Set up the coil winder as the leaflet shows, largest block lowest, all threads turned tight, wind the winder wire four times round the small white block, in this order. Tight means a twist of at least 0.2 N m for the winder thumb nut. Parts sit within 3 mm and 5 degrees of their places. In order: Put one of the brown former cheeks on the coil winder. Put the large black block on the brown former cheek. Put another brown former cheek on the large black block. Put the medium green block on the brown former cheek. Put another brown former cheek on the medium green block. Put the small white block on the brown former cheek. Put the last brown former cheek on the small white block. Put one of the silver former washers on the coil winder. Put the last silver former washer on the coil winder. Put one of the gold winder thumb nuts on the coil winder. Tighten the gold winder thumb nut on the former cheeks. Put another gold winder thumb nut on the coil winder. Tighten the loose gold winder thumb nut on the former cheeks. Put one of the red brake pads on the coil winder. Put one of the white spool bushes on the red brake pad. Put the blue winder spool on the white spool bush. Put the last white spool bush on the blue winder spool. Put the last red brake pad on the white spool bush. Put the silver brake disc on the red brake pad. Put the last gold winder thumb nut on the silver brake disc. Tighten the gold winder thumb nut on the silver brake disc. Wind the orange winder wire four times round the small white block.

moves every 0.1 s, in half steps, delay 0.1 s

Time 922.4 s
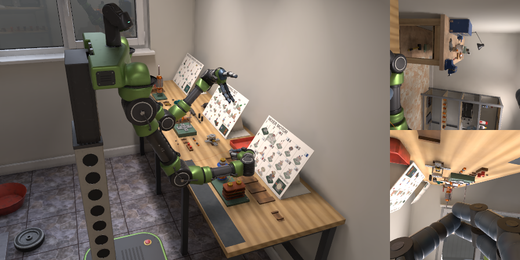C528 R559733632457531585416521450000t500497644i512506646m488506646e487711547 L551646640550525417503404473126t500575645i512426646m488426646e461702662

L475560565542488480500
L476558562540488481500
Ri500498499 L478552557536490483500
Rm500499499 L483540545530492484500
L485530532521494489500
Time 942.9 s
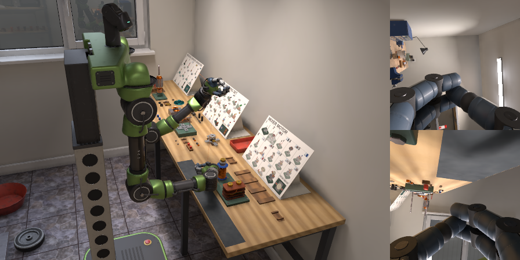C528 R513751620454535582418518446000t500503642i512504645m488504645e445720532 L540638618553476418477404513000t500499642i512497645m488497645e444714645

R482526474485500501500t500502498i500495498m500496498 L496498371511510512500
R482516457484500504500t500496501i500501500m500501500 L498484375510510511500
R483510446484498504500t500495502i500502501m500502501 L501476382509510509500t500486492i500513494m500512494
R484504436487498505500m500502501 L506474400507510505500t500491496i500508496m500507497
R485504433491498505500t500497501i500501500 L511474417t500485491i500513493m500512494
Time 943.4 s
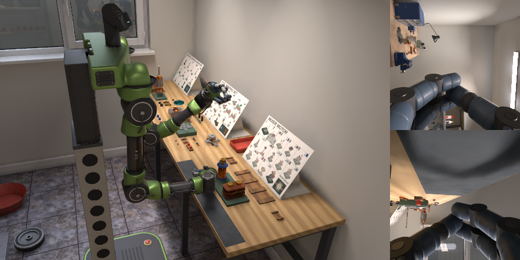C528 R510756613453543577418511444000t500499643i512505646m488506646e442719531 L540637593548486413485401507000t500499642i512497645m488497645e446714639

R486504430493498504500i500501500 L517478437503506501500t500483490i500515492m500514493
R489504431496498505500 L521482453501504502500
R489506431496498505500 L524488465
R491506430496498505500 L527492470501502502500
R494504429496498505500 L529494473
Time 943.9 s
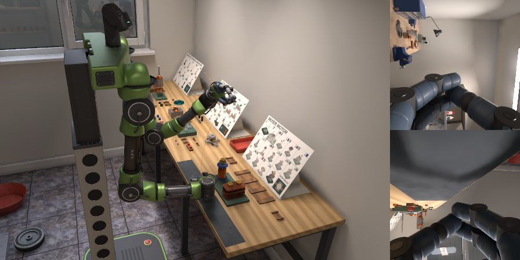C528 R507757599451544575418506443000t500498643i512505646m488506646e437719531 L544633581545488411487401506000t500499642i512497645m488497645e453711635

R497504429496498505500 L531494473503502501500
R501502429496498505500 L534494466
R502500431496498505500 L536494461502502499500
R506498429494500505500 L538494451500502500500
R508498430494500505500 L537494442
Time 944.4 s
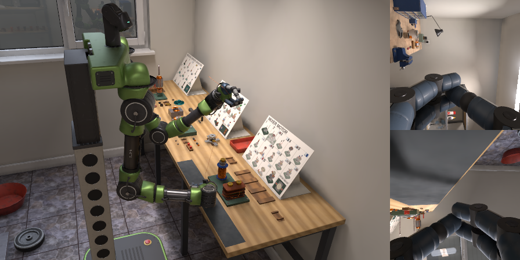C528 R507758585450545574418502443000t500498643i512505646m488506646e436719533 L551632574544490411487401505000t500499642i512497645m488497645e459707632

R510496429494500505500 L536494436
R511496431495498507500m500499500 L534496432
R513496430495494507500 L532502436
R512496433495490507500 L530506441
R511496440494490505500 L525510453
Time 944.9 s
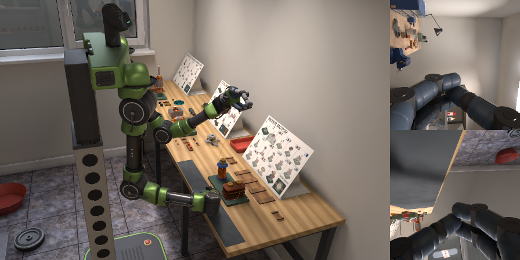C528 R510758570447545572419496442000t500497643i512506646m488506646e440719535 L559632561543489410488401506000t500499642i512497645m488497645e465702626

R508496451494490505500 L518510466
R504498469 L509508479
hold
hold
hold
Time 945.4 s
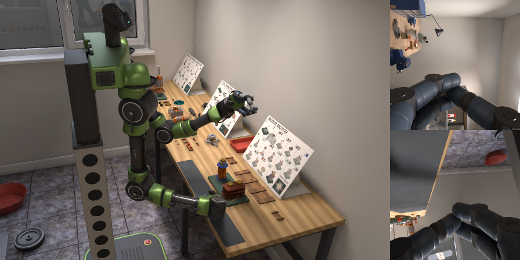C528 R511757562442545568422492438000t500497643i512506646m488506646e446720534 L562634555543489410488401506000t500499642i512497645m488497645e468700623

hold
hold
hold
R499498503 L497496504
hold
Rt500500501
Ri500499500
hold
Ri500499500m500499499
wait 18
Ri500499499
hold
hold
hold
hold
hold
hold
hold
hold
hold
Ri500498500
hold
hold
hold
Rt500501500
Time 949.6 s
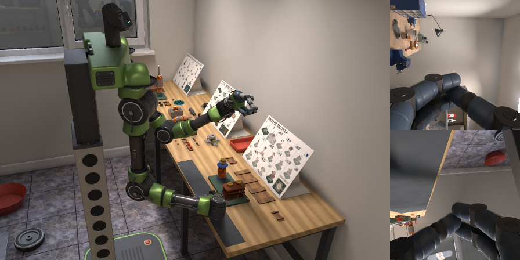C528 R511757562442545567422492438000t500498644i512506646m488506646e447720534 L562634555543489410488401506000t500499642i512497645m488497645e468700623

hold
Ri500499499
hold
hold
hold
hold
hold
hold
hold
hold
hold
Rt500499500
hold
hold
hold
hold
hold
hold
hold
Rt500501500
hold
hold
hold
hold
hold
hold
hold
hold
hold
hold
hold
hold
hold
hold
hold
hold
hold
hold
Rt500499500
Rt500499500
Rt500499500
Rt500501500
hold
Rm500499500
hold
hold
hold
hold
hold
hold
hold
hold
hold
hold
hold
hold
hold
hold
hold
hold
hold
hold
Rt500499500
Rt500499500
Rt500500501
Rt500501500
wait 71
R502500490500498500500 L500498496
R508500480498494501500 L505498488
R517500468497492504500 L513496477
R525502462496488505500 L516496471
R537502463496488505500 L519496467
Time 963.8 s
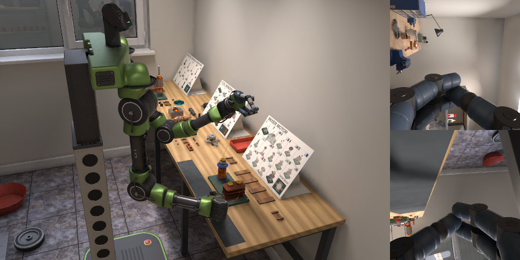C528 R512757560440545566423491436000t500498644i512506646m488506646e449720534 L563634553543489410488401506000t500499642i512497645m488497645e469699622

R543502466496490505500 L515496468
R547494473495492503500 L509498475
R549486477496494502500 L504498482
R549480481498494501500 L498498488
R550476483 L495496491
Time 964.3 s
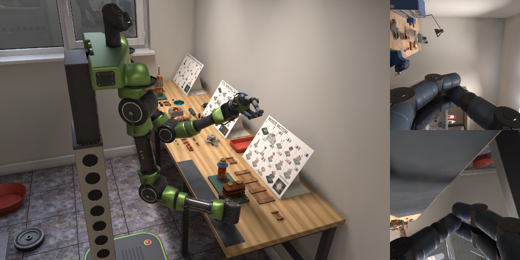C528 R521757553434545560428487432000t500498644i512506646m488506646e462719530 L567633547543489410488401506000t500499642i512497645m488497645e471697619

R552478486501498497500 L495498491
R554482487503500496500 L498498492
R556486491504500495500 L500498491
R555490494506500495500 L502498490t500490494i500510495m500509495
R555492498505502493500 L502500490t500496498i500505498m500504498
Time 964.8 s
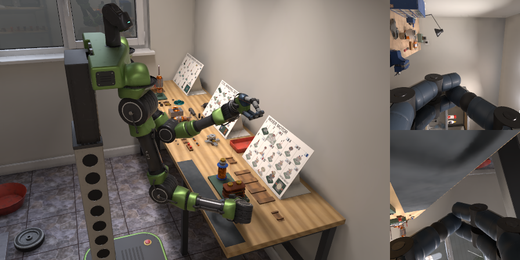C528 R532754549434545560429488430000t500498644i512506646m488506646e473716527 L567633545543489410488401506000t500499642i512497645m488497645e472696618

R556494502505504493500 L503500492t500502500i500501500m500499500
R557494506506508495500 L501500493t500494497i500506498m500505498
R557494509508510494500 L501500493t500485491i500513493m500512494
R556494511508512494500 L501502493t500482489i500515492m500515493
R552494513508512494500 L501504493i500515492m500515493
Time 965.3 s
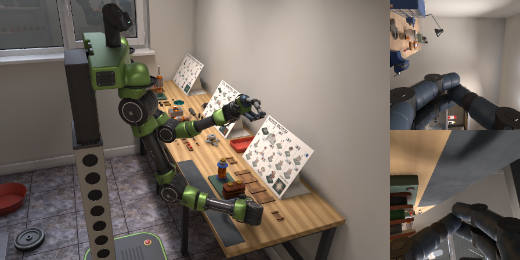C528 R544753550437545564427494432000t500498644i512506646m488506646e483713524 L568634543543489410488401506000t500500643i512497646m488496645e472695617

R546494514506510495500 L499502494m500514493
R537494514504508495500 L497502495
R523494510
hold
hold
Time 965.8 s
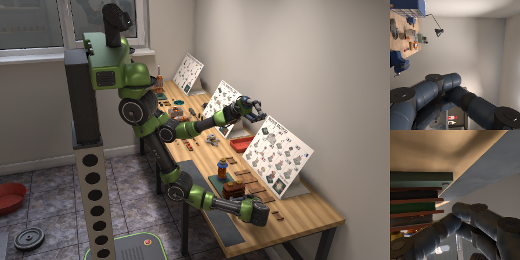C528 R553752552443544570422500437000t500498644i512506646m488506646e489710523 L569635542543489410488401506000t500499642i512498645m488497645e472695616

R498498501
Lt500487492i500512493m500512494
Lt500484491i500514493m500513493
hold
L498492501
L498484501t500487492i500512494m500512494
L500472500t500484490i500515492m500514493
L501462497
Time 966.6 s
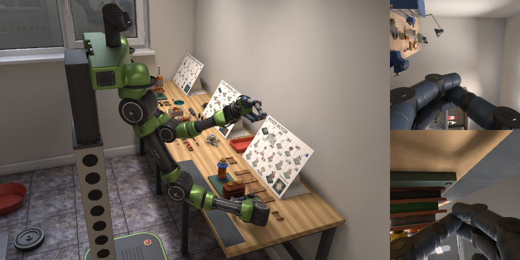C528 R554752552443544570422500437000t500498644i512506646m488506646e489710523 L569633541543489410488401506000t500498642i512497645m488497645e473694616

L503454496
L504452495
L504450498
L504450498
L504454498
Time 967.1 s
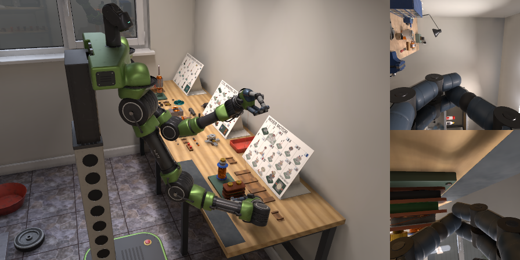C528 R554752552443544570422500437000t500498644i512506646m488506646e489710523 L570625540543490410488401506000t500498642i512498645m488497645e476691615

L503458496
L501470497
Lt500491495i500509496m500509496
Lt500497498i500505498m500504498
Lt500502500i500501500m500500499
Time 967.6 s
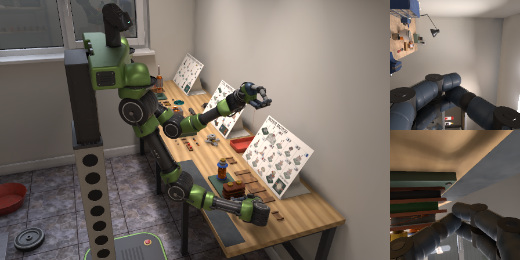C528 R554752552443544570422500437000t500498644i512506646m488506646e489710523 L571618540543490410488401506000t500499643i512497646m488497645e479687613

Lt500505502i500498501m500497501
Lt500503501i500499500
Li500499500
Lt500502500m500499500
Li500499500
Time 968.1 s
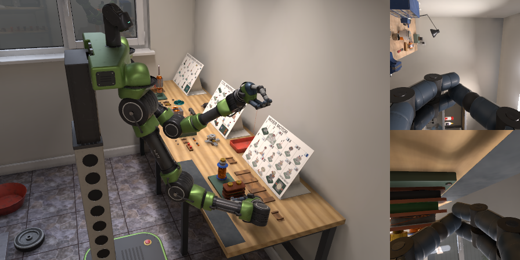C528 R554752552443544570422500437000t500498644i512506646m488506646e489710523 L571618540543489410488401506000t500502643i512496646m488495646e479687613

hold
hold
Lt500502501
hold
L496498505t500503501i500498501m500498501
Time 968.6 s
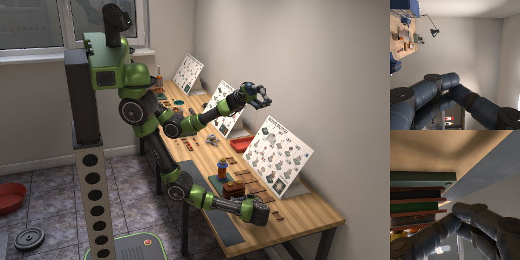C528 R554752552443544570422500437000t500498644i512506646m488506646e489710523 L571618540543489410488401506000t500502643i512496646m488495645e479687613

L491506523504498503500t500513503i500488502m500489502
L489518544506494503500t500526504i500478503m500473503
L484532574513492507500t500535502i500467501m500470501
L481540593515488508500t500533500m500470500
L479546606516488510500t500521498i500478498
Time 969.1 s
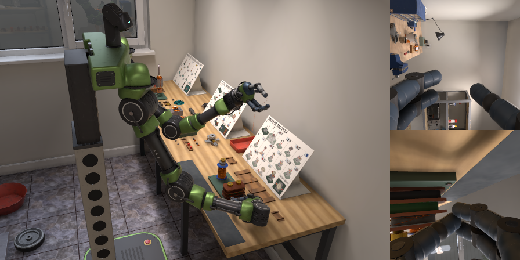C528 R554752552443544570422500437000t500498644i512506646m488506646e489710523 L570622547546494411490401501042t500530647i512472649m488471648e478690616

L478548609517488511500t500510499m500489499
L478548609517488511500i500494499m500496499
L480548608519488510500
L479552606519486510500
L479554606517486511500t500499500
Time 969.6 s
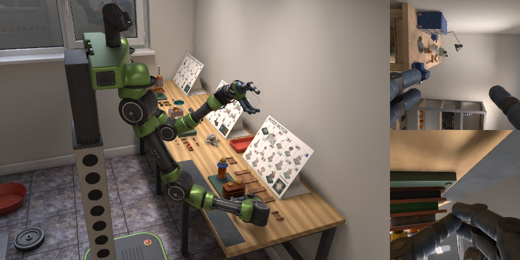C528 R554752552443544570422500437000t500498644i512506646m488506646e489710523 L567632569554509416498401488072t500545645i512456647m488456647e471698627

L481560602513488511500m500501500
L484566599508490511500
L487572595506492511500
L488578592503492510500
L488578592503492510500
